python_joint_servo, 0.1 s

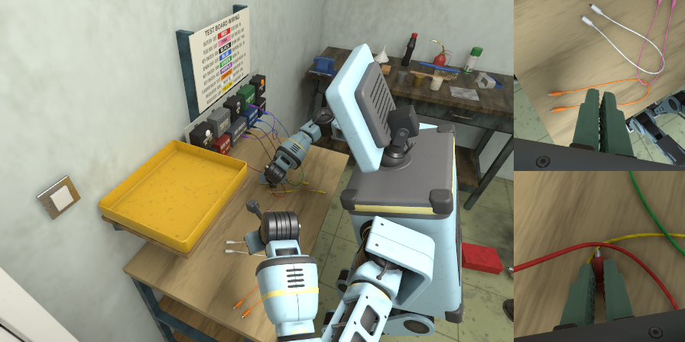R joints 110 21 -111 94 58 -96 138, 544 -191 21, 31 -53 -79, -86 -51 0, 11. L joints 118 87 -64 140 -74 83 -164, 352 299 276, 34 -28 -90, -64 -77 0, 4. Torso joints 426. Base. Camera 143 738 981, 34 -67 -66, -89 -46 1
right.servo_j([1.922, 0.370, -1.942, 1.644, 1.006, -1.668, 2.410])
right.gripper.move(0.011)
left.servo_j([2.063, 1.525, -1.124, 2.445, -1.292, 1.448, -2.864])
left.gripper.move(0.004)
torso.move(0.426)
base.move(0.000, 0.000, 0.000)

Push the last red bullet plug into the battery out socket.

right.servo_j([1.921, 0.374, -1.940, 1.653, 1.008, -1.676, 2.421])
right.gripper.move(0.021)
left.gripper.move(0.007)
